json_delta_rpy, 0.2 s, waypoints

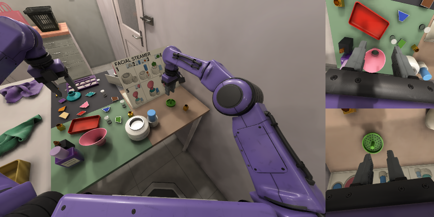R 629 -21 131, -1 1 -100, -70 72 1, 31. L 480 439 251, 0 -1 -100, 58 -82 1, 52. Base. Camera 127 3 567, 64 2 -77, 4 -100 0

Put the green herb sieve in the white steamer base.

{"right": {"position": {"x": 17.5, "y": -12.0, "z": -37.2}, "rotation": {"roll": -0.5, "pitch": -0.5, "yaw": -4.5}}}
